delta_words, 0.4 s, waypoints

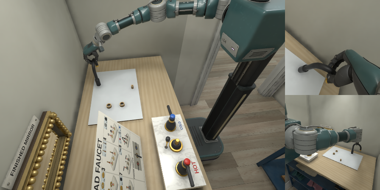R -327 539 791, -5 98 21, -99 -1 -15, 14, tips 15 33 124, 24 62 125, 7 62 125, -10 41 56, -22 42 51. Base. Camera 717, -2 74 68, 100 2 0

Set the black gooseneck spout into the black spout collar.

R right 1 up 7 tipaway 0 close 14t502520493i498490497m500490496r500502499l500500500 B500500500
